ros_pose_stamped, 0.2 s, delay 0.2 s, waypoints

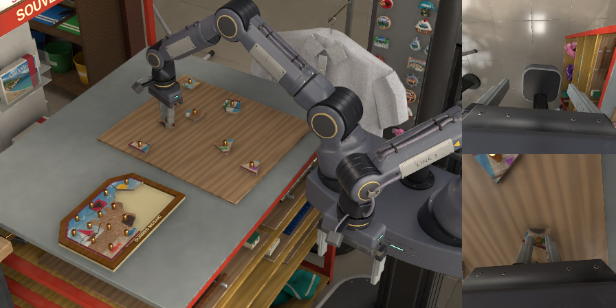R 103 -745 30, 0 -1 -100, -20 -98 1, 22. L 441 66 236, 0 0 -100, 0 -100 0, 110. Base. Camera 1308 476 1281, -60 -49 -63, -62 78 -1
right_pose: {position: {x: 0.1032, y: -0.7451, z: 0.0304}, orientation: {x: 0.995, y: -0.103, z: -0.002, w: 0.003}}
right_gripper: {position: 0.0225}
left_pose: {position: {x: 0.4407, y: 0.0656, z: 0.2359}, orientation: {x: -1.000, y: 0.000, z: 0.001, w: 0.001}}
left_gripper: {position: 0.1100}
base: {forward: 0.0000, left: 0.0000, turn_left: 0.000}

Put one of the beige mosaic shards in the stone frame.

right_pose: {position: {x: 0.1033, y: -0.7450, z: 0.0305}, orientation: {x: 0.995, y: -0.099, z: -0.002, w: 0.002}}
right_gripper: {position: 0.0005}
left_pose: {position: {x: 0.4407, y: 0.0660, z: 0.2358}, orientation: {x: -1.000, y: 0.000, z: 0.000, w: 0.000}}
base: {forward: 0.0003, left: 0.0001, turn_left: 0.001}
